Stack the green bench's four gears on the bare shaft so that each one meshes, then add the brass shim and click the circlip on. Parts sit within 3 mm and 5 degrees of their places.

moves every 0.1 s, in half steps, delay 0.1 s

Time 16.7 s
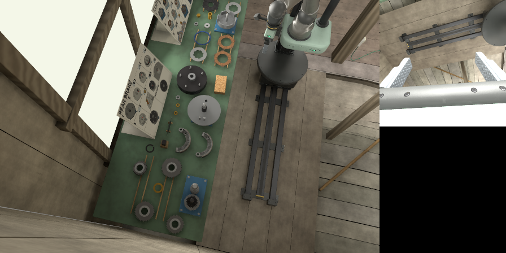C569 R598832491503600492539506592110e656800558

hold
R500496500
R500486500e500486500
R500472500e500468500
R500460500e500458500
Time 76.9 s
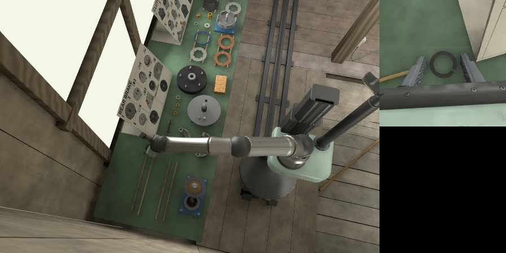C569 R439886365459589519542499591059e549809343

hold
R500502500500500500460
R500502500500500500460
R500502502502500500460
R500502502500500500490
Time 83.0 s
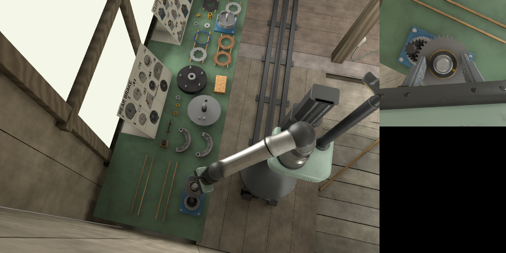C569 R499861308456589486470500595058e600765341

R502452501
R516440506
R527442508
R527456508
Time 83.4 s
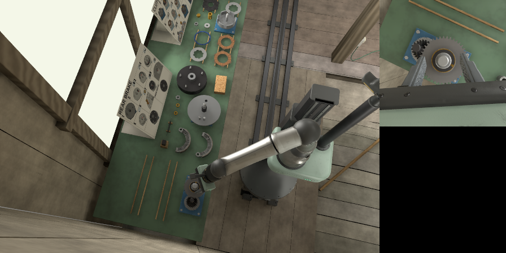C569 R501851309456589486470500595058e605763343

R518474508
R509490504
R504496501
hold
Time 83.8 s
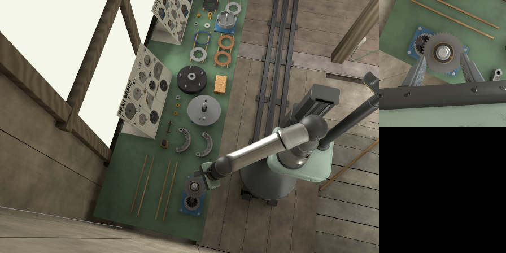C569 R505845310456589486470500595058e611761346

R500500500
hold
hold
hold
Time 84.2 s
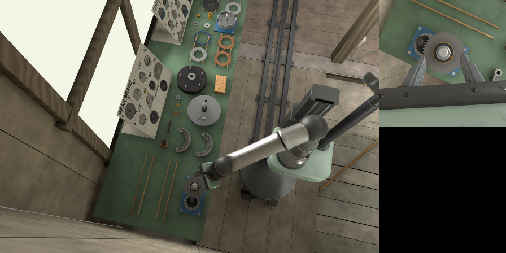C569 R505845310456589486470500595058e611761346

hold
hold
hold
hold
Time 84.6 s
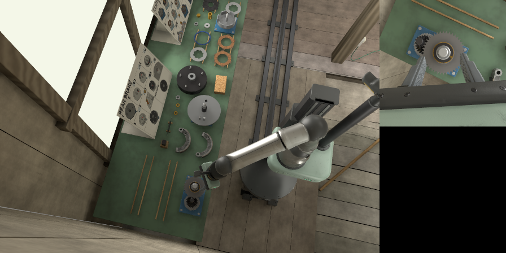C569 R505845310456589486470500595058e611761346

done
